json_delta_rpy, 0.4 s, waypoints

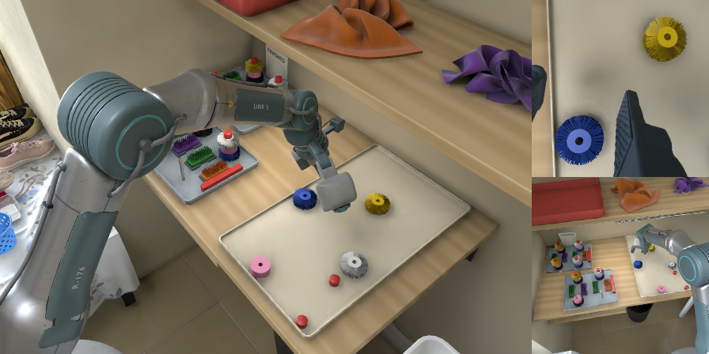R 708 71 87, 39 -13 -91, -32 -95 0, 63. Base. Camera 155 -412 816, 43 57 -70, 79 -61 -1

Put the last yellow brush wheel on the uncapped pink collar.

{"arm": {"position": {"x": 59.3, "y": -95.4, "z": -22.8}, "rotation": {"roll": -2.4, "pitch": -6.0, "yaw": -1.3}}}
